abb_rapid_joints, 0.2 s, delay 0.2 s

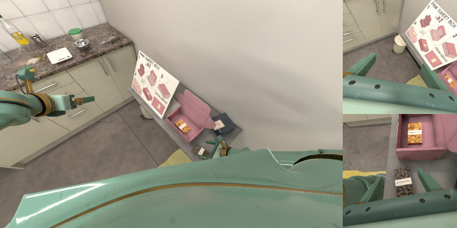R joints 0 67 -68 121 -11 -29 64, 227 -215 904, 47 45 -76, 70 -71 1, 83. L joints 34 77 -44 131 58 -64 -112, 453 316 1170, 71 -13 -69, -17 -98 1, 110. Torso joints 505. Base. Head -10 58. Camera 91 -12 1532, 52 -9 -85, -17 -98 0
T_ROB_R: MoveAbsJ [0.2,66.5,-68.5,120.7,-10.7,-29.4,63.6], vmax, fine, tool0;
T_ROB_R: g_MoveTo 83.0;
T_ROB_L: MoveAbsJ [33.9,77.2,-43.9,131.0,58.3,-64.2,-112.0], vmax, fine, tool0;
T_ROB_L: g_MoveTo 110.0;
Set_torso [504.7];
Set_base [0.0,0.0,0.0];
Set_head [-10.0,57.9];

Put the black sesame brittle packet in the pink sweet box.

T_ROB_R: MoveAbsJ [-4.5,59.2,-64.7,108.2,-20.2,-22.0,65.4], vmax, fine, tool0;
T_ROB_R: g_MoveTo 73.1;
Set_base [0.1,0.0,0.0];
Set_head [-9.9,57.9];
